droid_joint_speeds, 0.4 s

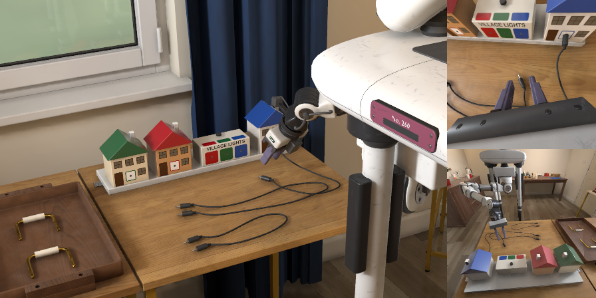R joints 68 97 -94 118 -108 55 41, 786 -31 74, 55 17 -82, 30 -96 0, 32. Torso joints 520. Base. Camera -672 776 878, 82 -38 -42, -44 -90 -4

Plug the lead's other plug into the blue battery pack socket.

[0.12, -0.12, -0.13, 0.03, 0.05, -0.19, -0.44, 0.71, 0.000, 0.000, 0.000, 0.000]
